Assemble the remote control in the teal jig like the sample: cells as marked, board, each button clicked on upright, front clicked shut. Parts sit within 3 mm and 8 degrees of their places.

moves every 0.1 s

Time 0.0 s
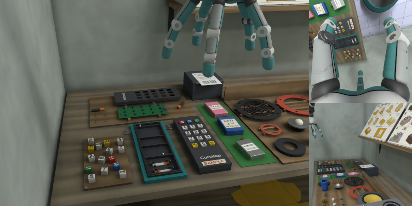C527 R529536374500600500418500443158t500410647i585472647m553573647r447573647l415472647e602422325

R502499500
B502503497
B507511490
B514522480
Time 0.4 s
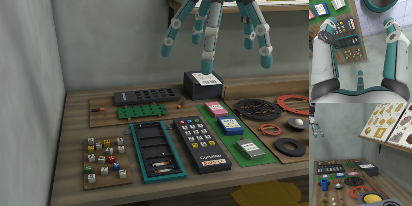C527 R529536375500600500417500444158t500410647i585472647m553573647r447573647l415472647e601422325

B520532471
B526540464
B531546458
B534549454
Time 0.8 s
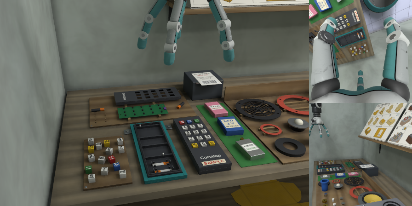C527 R517536385500600500412500453158t500410647i585472647m553573647r447573647l415472647e584422328

B534551452
B534550453
B532547455
B528542460
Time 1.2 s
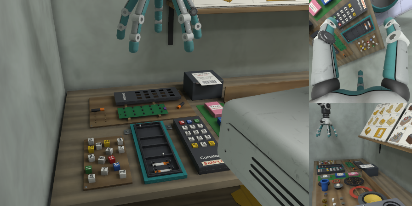C527 R503536404500600500405500468158t500410647i585472647m553573647r447573647l415472647e562422335

B523535467
B517527475
B511517484
hold
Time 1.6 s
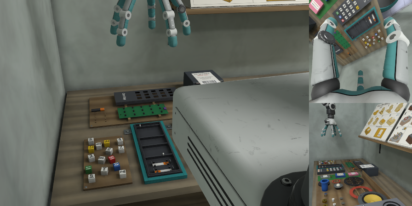C527 R498536412500600500403500474158t500410647i585472647m553573647r447573647l415472647e551422340

hold
hold
hold
hold
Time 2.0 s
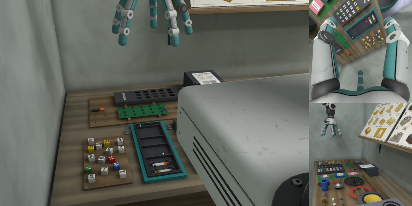C527 R499536412500600500403500474158t500410647i585472647m553573647r447573647l415472647e551422341

hold
R501499499
hold
hold
hold
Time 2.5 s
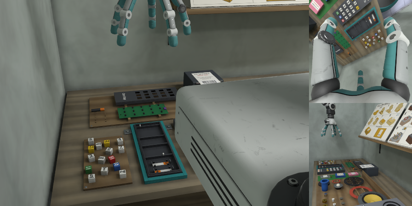C527 R498536412500600500403500474158t500410647i585472647m553573647r447573647l415472647e550422341

hold
R501504499e500505500
R501512499e500513500
R502517499e500518500
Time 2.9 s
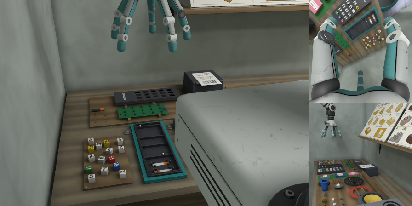C527 R498540412500600500403500474158t500410647i585472647m553573647r447573647l415472647e550425341

R502515499e500517500
R501508499e500511500
R501502499
hold
hold
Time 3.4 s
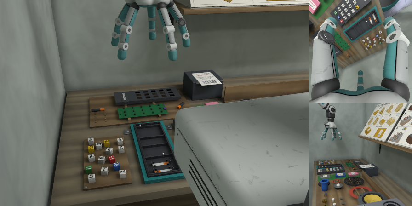C527 R498543412500600500403500474158t500410647i585472647m553573647r447573647l415472647e550430341

hold
hold
Ri505499498l495499498
Ri513496493l487496493
Ri519494489l481494489
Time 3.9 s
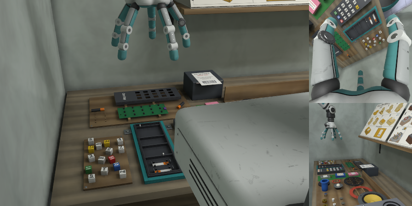C527 R498544412500600500403500474158t500410647i593470643m553573647r447573647l407470643e550430341

Ri518494489l482494489
Ri512496491l488496491
Ri509497492l491497492
hold
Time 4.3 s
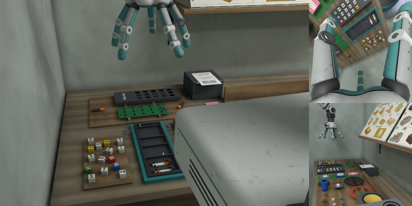C527 R498544412500600500403500474158t500410647i608465634m553573647r447573647l392465634e550430341

Ri504499497l496499497
R501500500t500502500i505498495m499499500r501499500l495498495
R499506505t500505500m497496500r503496500
R497513510t500508500m495493500r505493500
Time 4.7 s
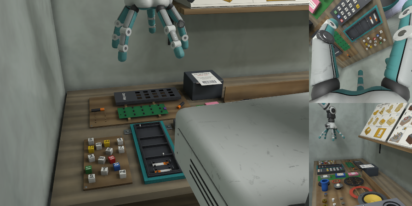C527 R497546414500600500403500474156t500414647i612464630m551570647r449570647l388464630e549430342

R494523517t500510500m494492500r506492500
R492531524t500510500m494492500r506492500
R490537528t500508500m494492500r506492500
R489538529t500506500m494491500r506491500
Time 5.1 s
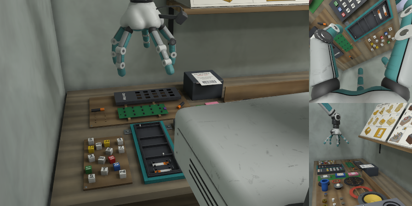C527 R493560425501600499403500474131t500426647i613463629m543559647r457559647l387463629e541437355

R490535526t500505500m494491500r506491500
R492530522t500506500m494491500r506491500
R494524518t500507500m494491500r506491500
R495520515t500508500m493491500r507491500
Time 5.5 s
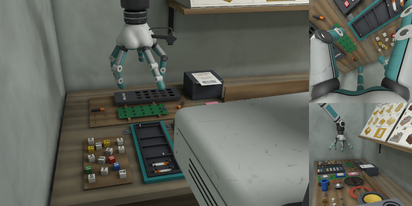C527 R489572434501600499403500474111t500433647i613463629m537550647r463550647l387463629e534447367

R496516512t500508500m493491500r507491500
R496513510t500508500m493491500r507491500
R497511509t500508500m497496500r503496500
R498510507t500508500m497496500r503496500
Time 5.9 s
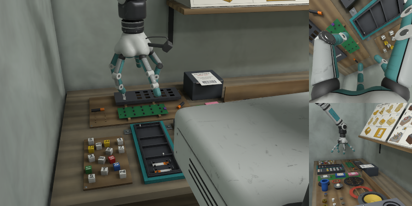C527 R486580439500600500403500474087t500444647i613463629m529540647r471540647l387463629e531453372

R499508506t500509500
R499507506t500505500
R499506505t500505500
R499505503t500504499i500500501m497496499r503496499l500500501
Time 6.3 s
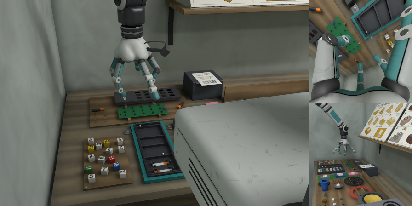C527 R486583441500600500403500474080t500451647i613463629m528538647r472538647l387463629e529456375

R500502502t500512497i496501503m493491497r507491497l504501503
Rt500503499i500500501m499498499r501498499l500500501
R501499499t500498501i501500499m502503501r498503501l499500499
hold
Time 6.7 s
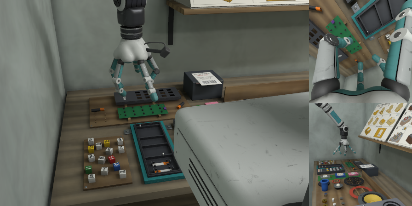C527 R485584442500600500403500474072t500455646i610464631m526535646r474535646l390464631e529457376

hold
Rm501501500
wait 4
R502498498
hold
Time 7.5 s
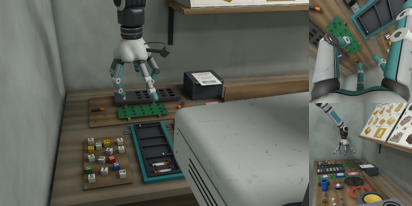C527 R485584442500600500403500474076t500454647i611464631m527537647r473537647l389464631e529457375

hold
hold
R496503503t500504497i502499498m498497498r502497497l498499498
R490507506500499500500t500508493m496494494r505494493
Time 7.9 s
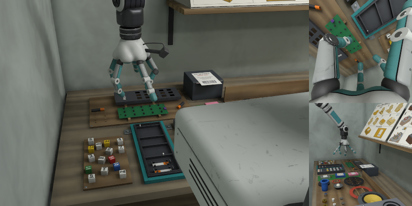C527 R485584442500600500403500474074t500455646i611464631m527536646r474536646l389464631e529458376

R483512509500492500500t500510490m494492490r506492489
R478516512500483500500t500510489m494492488r506491489
R474519514500472501500t500510493m494492492r506492493
R472519514501465501500t500509496m494492496r506492496
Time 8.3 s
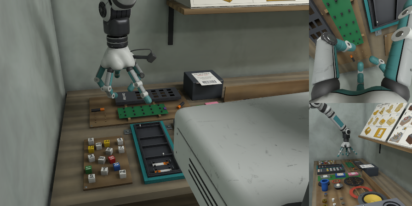C527 R473593449500600499417500444045t500470633i613463629m518525633r482525634l387463629e522468381

R474518513501462501500m493491499r506492499
R476517513501462501500m496495499r503495499
R476517513500462500500t500503500m497495500r503495500
R475518513500463500500t500504500m497496500r503496500
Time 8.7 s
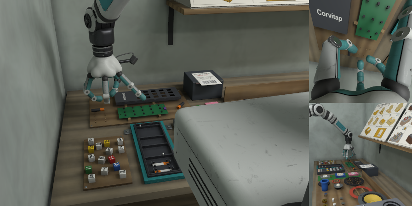C527 R463600454500600500456500410031t500475633i613463629m513518633r487518633l387463629e516484385

R476519513501468501500t500506500m498497500
R479518511501475501500t500505500
R487515506501485501500t500505497i499501501m497496497r503496497l501500501
R495511503500493501500t500501500i500500499m499500500r500500499l500500499
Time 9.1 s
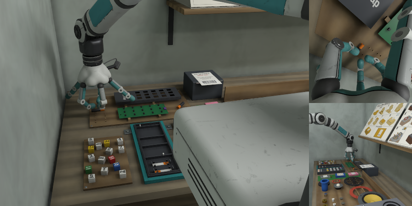C527 R453609459500600500494500400019t500482631i611464631m510514632r490514632l388463630e511501387

R499504501r500501500
R501500500i503499497m501501501
R501499499501500500500r499501501
Rl498500498
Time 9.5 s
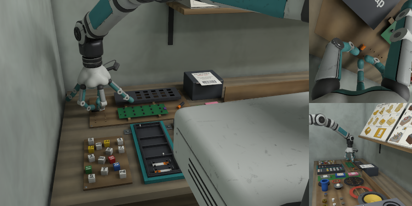C527 R453610459500600500495500400021t500481633i610464631m511515633r489515632l391464633e511503387

hold
Rl498499498
Rl495498495
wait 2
R502504501500503500500l498499498
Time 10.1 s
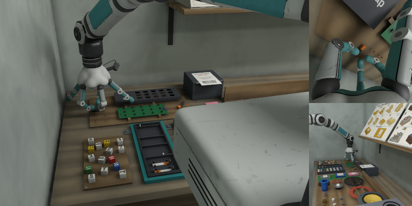C527 R452610459500600500494500400022t500481633i611464630m511515633r489515633l391464633e511503387

R503508503500506500500l498499498
R503508502
R502505500l496499496
R501502499500501500500
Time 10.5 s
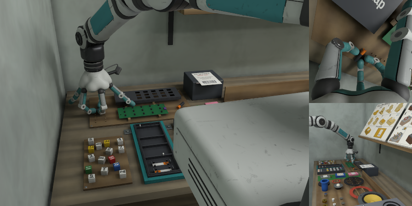C527 R453614460500600500489500401022t500481633i612464630m511515633r489515633l391464633e511507388

hold
Rl498499498
hold
Rt500502500i501500499m499499500r501499500l496499496
Rt500505500m497496500r503496500
Rt500505500
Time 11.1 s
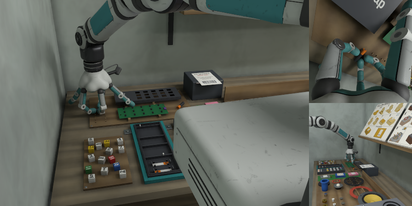C527 R453614460500600500489500401016t500484633i611464631m509513633r490514633l391465633e511508388

Rt500505500m497496500r503496500
Rt500505500m497496500r503496500
Rt500505500m497496500r503496500
Rt500501500m498498500r503495500
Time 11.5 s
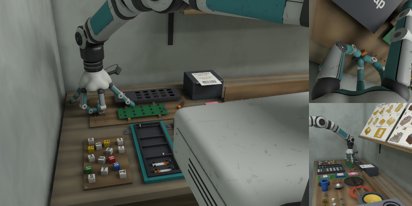C527 R453614460500600500489500401008t500489633i610464631m507510634r493511634l391465633e511508388

Rt500502498i501499499m499498497r501498497l497499497
Ri499500500m499498497l499500499
R501498499t500502498i499500501m499499498r501499497
R501495499i498501502l500500499
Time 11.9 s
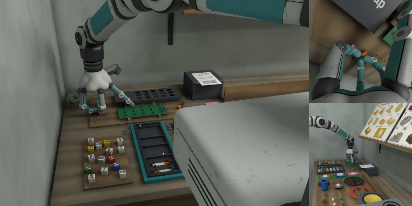C527 R453614460500600500489500401008t500489632i610464632m507510633r493511633l393465635e511508388

R502493499i496502504l499500499
R502491498i498501502
R503487496500501501500
R506484492500504500500
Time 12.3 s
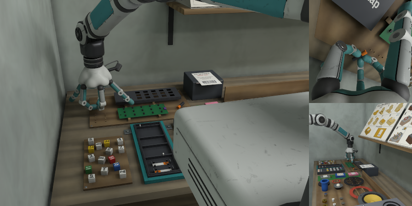C527 R454610459500600500487500401008t500489632i607465634m507510633r493511633l395466636e511503387

R513486482500512500500
R519491472501520500500
R525494465501528500500
R528497460500536499500
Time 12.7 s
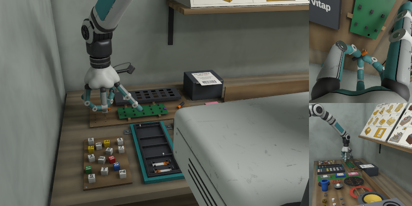C527 R461606449500600501460501408008t500489632i607465634m507510633r493511633l395466636e514484383

R529499459500542499500
R527499462501543499500
R526499464500543498500
R524499465500544498500m500498499l497499498
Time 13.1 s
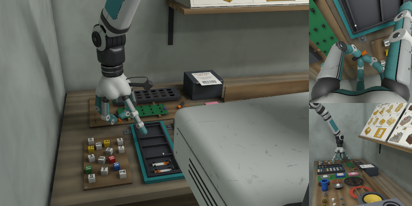C527 R473606432502600502412503452008t500489632i607465634m507510633r493511633l395466636e517469377

R523499467500544498500
R523499467499543499500
R524499467499543499500
R524499467499544498500
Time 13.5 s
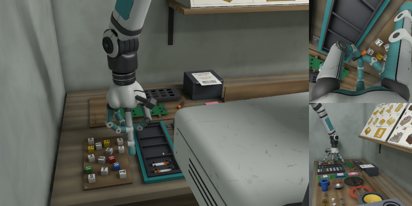C527 R485606416505600499403505525008t500489632i607465634m507510633r493511633l392465634e520461372

R524499466499544498500
R525499465499543499500
R527499463499543499500
R529500460498543499500
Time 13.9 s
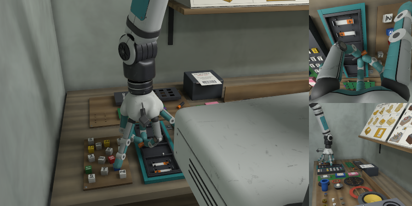C527 R496606400504600494440507579008t500489632i607465634m507510633r493511633l392465634e524454368

R528500460498538499500
R526501463499530499500
R520504472499520500500r501497498l501500500
R512506484499511500500
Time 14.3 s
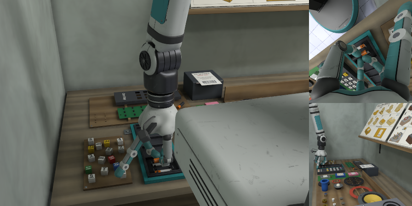C527 R506608386502600492476509597008t500489632i607465634m507510633r493511633l393466635e527449365

R506506493l502500501
R502503497500501500500l503501502
hold
hold
hold
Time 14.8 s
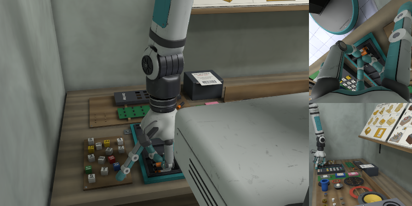C527 R507609385502600491478509597008t500489632i607465634m507510633r493510633l396466636e527450366

hold
hold
R500503500500501500500
R499507500500502500500
R499507500
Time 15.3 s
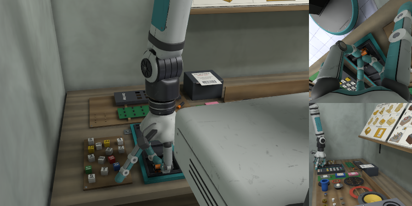C527 R506611385502600491480509598008t500489632i607465634m507510633r493510633l396466636e525452367

R500504500
R501501500
R502500499
hold
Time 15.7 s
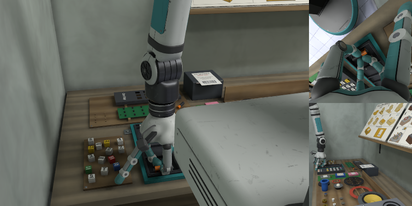C527 R506612385502600491480509598008t500489632i607465634m507510633r493510633l396466636e525453367

hold
Rm500499499r501498498
Rt500501500m500499500r500499500
Rt500499500m500501500r500501500
Rr499501500
Rt500498500m501501500
Rm501501500r499501500
Rt500497500m502503500r498503500
Rt500495500i502499498m503504500r497504500l497499498
Rt500495501i503499497r498503500l494498496
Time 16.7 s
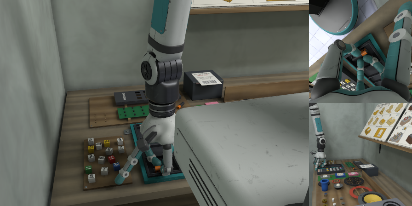C527 R506612385502600491480509598016t500485632i608465634m509513633r490514633l396466636e525453367

Rt500495501i504499496m502502500l493498495
Rl495498496
R501498499l497499497
R501496499t500498500i505498495
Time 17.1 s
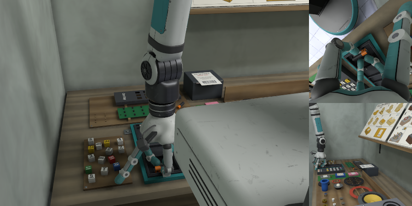C527 R506612385502600491480509598021t500481633i608465634m511515633r489515633l389464631e525452367

R501493500t500501500
R501491499l497499497
R503492492498499500500i502499498
R505495486495498499500i502499498
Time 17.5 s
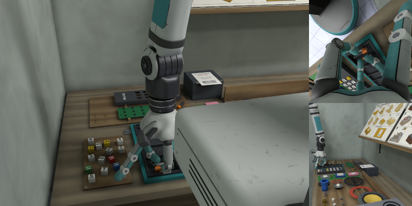C527 R506610384502600491480509598021t500481633i609465633m511515633r489515633l389464631e526450365

R504500490
R502505496i504499496
R501507499
R501507500
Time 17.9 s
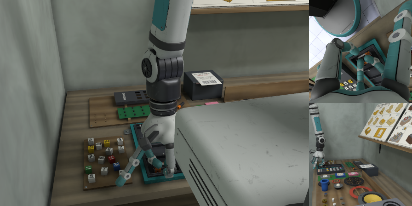C527 R507611381503599487478513597020t500481633i609465633m511514632r489514632l388464630e525451366

R502509499i502499498
R502510499
R501508499499500500500
Ri504499496m501504504r499504504
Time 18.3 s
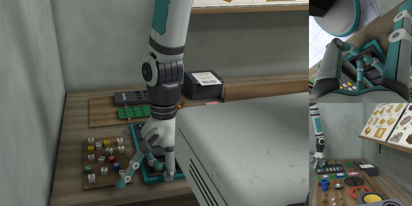C527 R507613381503599487479513597016t500481633i608465633m510511629r490511629l388464630e524453367

Rm502505505r499505505
Rm502506506r498506506
R502504498i502499498m502507507r498507507
R502499498m503508507r498508507
R502493499500500500500m503508507r498508507
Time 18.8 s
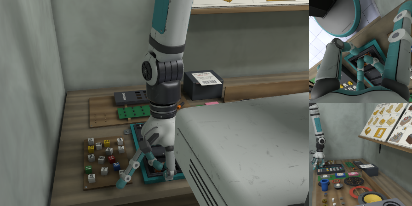C527 R507612381503599487479513597020t500481633i608465634m510515632r490515632l388464630e525452367

R501489503504500501500i504499496m503507506r497507506
R500488507508500502500m501503502r498503502
R500492504506500501500i503499498m499498498r500497498
Rm499496497r501496497
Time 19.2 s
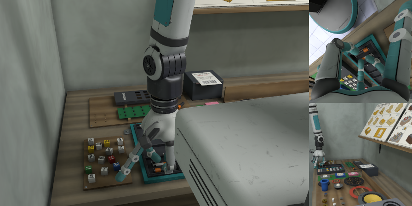C527 R507608383501600495478505598025t500481633i609464633m512518635r488518635l388464630e527448363

Ri504499496m499496497r501496497
R501499500r501498498
hold
hold
hold
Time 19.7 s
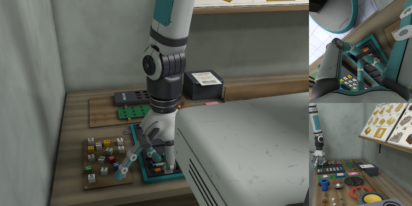C527 R507608383501600495478505598021t500481633i612464629m511515633r489515633l388464630e527448363

R502498506500503501500
R504496514500506501500
R507496525501512500500
R508498535501520500500
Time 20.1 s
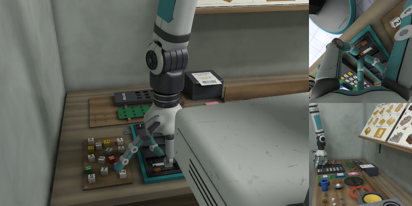C527 R508607390500600495489505599021t500481633i612464629m511515633r489515633l388464630e529448366

R510499543501529501500
R511499547501536501500
R511499546501540501500
R510499543501541500500
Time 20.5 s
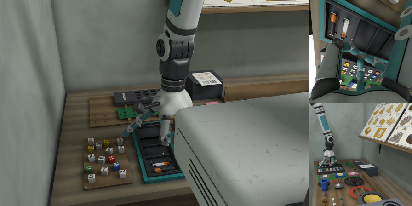C527 R512607410497600497540504592021t500481633i612464629m511515633r489515633l388464630e535452374

R509499541502540500500
R509499540502540500500
R509499540502540500500
R509499541501540499500
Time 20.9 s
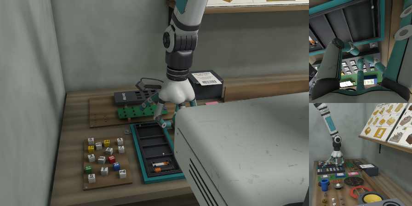C527 R515607427496600500582503557021t500481633i612464629m511515633r489515633l388464630e539457380

R510499542501541499500
R510500543502541499500
R510500546502539499500
R511500548501536499500
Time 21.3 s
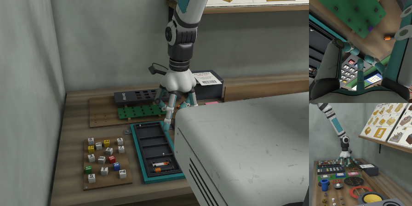C527 R519607449499600504600501492021t500481633i612464629m511515633r489515633l388464630e541464388

R510501543501529499500
R509503535501521499500
R507505523501512500500
R506506513
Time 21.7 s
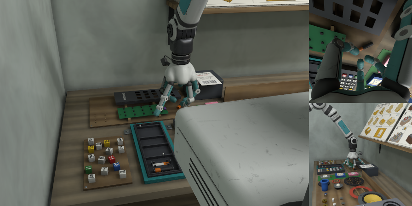C527 R522609465501600504591500459021t500481633i612464629m511515633r489515633l388464630e543473394

R504503506501501500500
hold
R501499499
hold
